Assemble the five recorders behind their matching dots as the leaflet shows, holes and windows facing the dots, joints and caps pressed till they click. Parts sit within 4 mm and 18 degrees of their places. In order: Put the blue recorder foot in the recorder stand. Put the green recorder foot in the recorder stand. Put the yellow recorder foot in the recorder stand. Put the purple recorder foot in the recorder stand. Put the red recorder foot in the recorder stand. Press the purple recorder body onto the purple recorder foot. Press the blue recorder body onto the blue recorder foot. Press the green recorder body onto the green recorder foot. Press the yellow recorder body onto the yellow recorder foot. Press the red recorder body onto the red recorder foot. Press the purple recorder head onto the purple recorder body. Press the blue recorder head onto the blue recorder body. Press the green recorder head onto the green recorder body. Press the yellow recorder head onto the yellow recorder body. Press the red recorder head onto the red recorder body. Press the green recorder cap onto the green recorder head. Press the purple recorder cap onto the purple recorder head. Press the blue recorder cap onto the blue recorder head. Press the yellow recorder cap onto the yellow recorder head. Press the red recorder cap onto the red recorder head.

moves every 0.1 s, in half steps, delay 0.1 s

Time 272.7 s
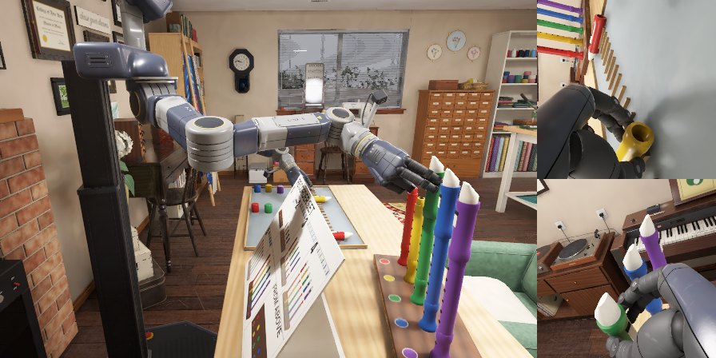C516 R582546404585552487484501401020t517527624i525563625m507563625r490543556l478542551e472526409 L541615570558582495499507600025t515472624i523430626m507433626r490460566l479461560e442554611

L500492500t503470488i498516495m499516493
L500486500r500500497l501499497
R499512501 L500472500t502479493i499512497m500513495r500500497l501500497
R497504500 L500458497t501481494i499511497m500512495l500500498e501478518
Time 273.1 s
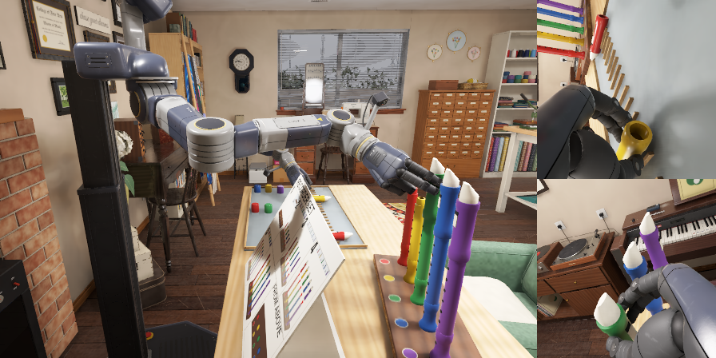C516 R583547404585552487484500401020t517527624i525563625m507563625r490543556l478542551e472527409 L541612570558582495499507600021t516469624i523433625m506434625r490460562l479461556e442553612

R499498499 L500448497r500500497l500500498e502474523
R499494499 L499442499i499510497m499511495l500500498e501474521
R497490500 L496452498r500499497l500499498e501480516
R494488500 L496464501e503484509
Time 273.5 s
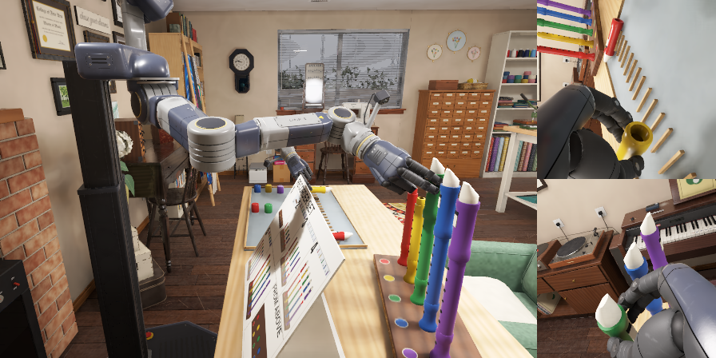C516 R583546404584553487484501401020t516527624i524562625m507563625r490543556l478542551e472526409 L542601570558582495499507600021t515470624i524434625m506435625r490460559l479461553e441548617

R494488500 L496480501
Lt502479493r499499499l500499499
hold
hold
R497502503t501516496i498492498m499494498 L500488486501500499500r500499499l500499499
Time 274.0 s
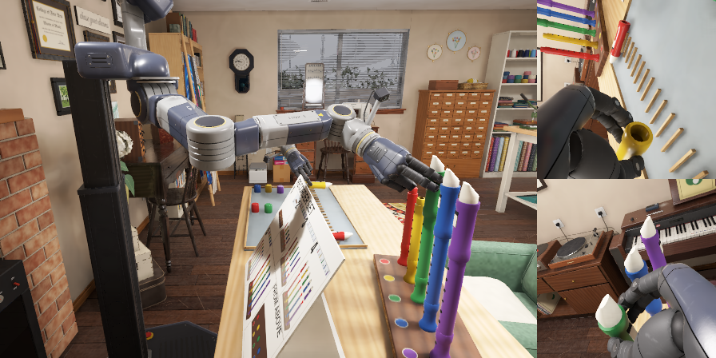C516 R582545404584553487484501401020t515527624i524562625m507563625r490543556l478542551e472525409 L541598570557582495499507600021t515470624i524434625m506435625r490458557l478459552e441546618

R497506503t499500500i500499500m500499500 L503476469507504496500
R496504501t500499500i500501500m500501500 L507474446517510489500
Rt500498500i500503500m500503500 L510480429527514485500e540466487
Rt501497500i500504500m500504500 L512484417533516482500e551456478
